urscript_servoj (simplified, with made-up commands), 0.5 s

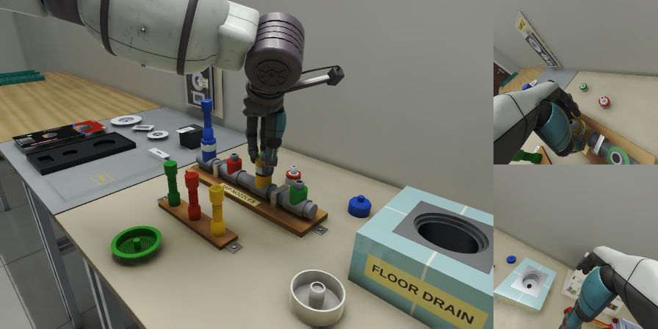R joints 153 31 -78 105 83 -98 72, 693 -1 356, 0 0 -100, 100 0 0, 119, tips 21 -14 152, 30 130 154, 6 130 155. L joints 0 124 32 111 76 -82 109, 721 461 101, 0 -1 -100, -44 -90 1, 42, tips 21 -27 153, 34 -89 155, 9 -89 154. Torso joints 279. Base. Camera 311 22 379, 57 69 -43, 77 -64 0
right: servoj([2.6619, 0.5411, -1.3689, 1.8301, 1.4421, -1.7134, 1.2644])
right: rq_move(0)
right: set_thumb([0.021, -0.014, 0.152])
right: set_index([0.030, 0.130, 0.154])
right: set_middle([0.006, 0.130, 0.155])
left: servoj([-0.0083, 2.1569, 0.5637, 1.9404, 1.3241, -1.4348, 1.9081])
left: rq_move(165)
left: set_thumb([0.021, -0.027, 0.153])
left: set_index([0.034, -0.089, 0.155])
left: set_middle([0.009, -0.089, 0.154])
set_torso([0.279])
set_base([0.000, 0.000, 0.0000])

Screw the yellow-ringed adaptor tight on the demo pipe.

right: servoj([2.6631, 0.5406, -1.3679, 1.8315, 1.4427, -1.7140, 1.2664])
left: servoj([-0.1335, 2.3466, 0.5935, 1.7324, 1.6479, -1.7066, 2.4613])
left: rq_move(198)
left: set_thumb([0.021, -0.036, 0.153])
left: set_index([0.034, -0.080, 0.155])
left: set_middle([0.009, -0.080, 0.154])
set_base([0.000, 0.000, -0.0001])
